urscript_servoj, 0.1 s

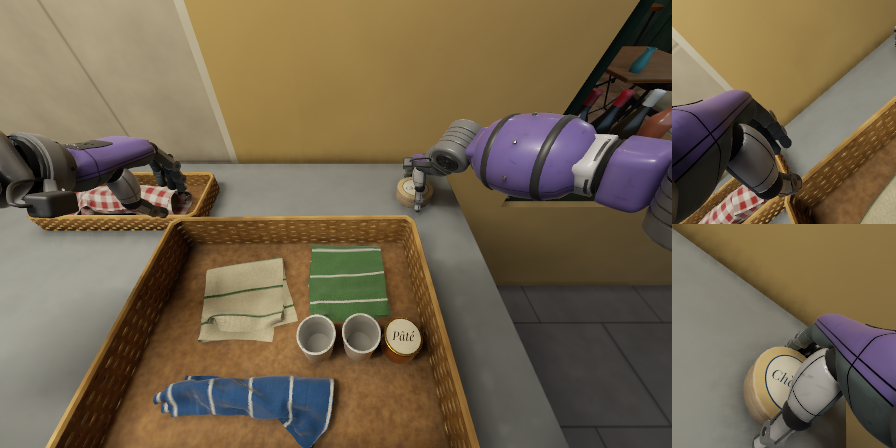R joints 112 36 -105 71 60 -43 53, 682 -198 21, 0 0 -100, 100 1 0, 96, tips 15 -12 123, 21 104 125, 4 106 125, -13 107 122. L joints 99 87 -68 136 55 -53 48, 473 261 193, 24 -5 -97, -95 20 -24, 34, tips 15 -23 124, 21 -71 126, 4 -71 126, -12 -72 122. Torso joints 389. Base. Head 0 49. Camera 178 0 466, 66 0 -75, 0 -100 0
servoj([1.9634, 0.6198, -1.8243, 1.2393, 1.0507, -0.7588, 0.9269]) # right
rq_move(0) # right
set_thumb([0.015, -0.012, 0.123]) # right
set_index([0.021, 0.104, 0.125]) # right
set_middle([0.004, 0.106, 0.125]) # right
set_ring([-0.013, 0.107, 0.122]) # right
servoj([1.7344, 1.5178, -1.1886, 2.3663, 0.9648, -0.9224, 0.8352]) # left
rq_move(166) # left
set_thumb([0.015, -0.023, 0.124]) # left
set_index([0.021, -0.071, 0.126]) # left
set_middle([0.004, -0.071, 0.126]) # left
set_ring([-0.012, -0.072, 0.122]) # left
set_torso([0.389])
set_base([0.000, 0.000, 0.0000])
set_head([0.0008, 0.8499])

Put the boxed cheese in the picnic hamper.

rq_move(17) # right
set_thumb([0.015, -0.005, 0.125]) # right
set_index([0.021, 0.102, 0.125]) # right
set_middle([0.004, 0.101, 0.125]) # right
set_ring([-0.013, 0.102, 0.122]) # right
set_thumb([0.015, -0.023, 0.125]) # left
